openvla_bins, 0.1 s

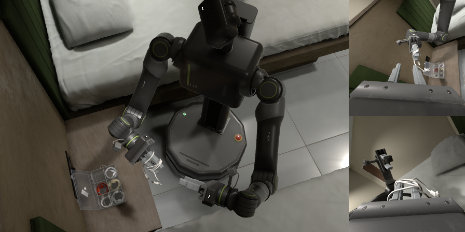R -60 188 1263, 70 69 -19, -59 70 40, 18. L 37 217 1169, -88 -26 40, 41 2 91, 33. Camera 1843, 1 -45 -89

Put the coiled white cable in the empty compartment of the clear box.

115 134 144 134 128 148 52 128 128 128 128 128 128 75
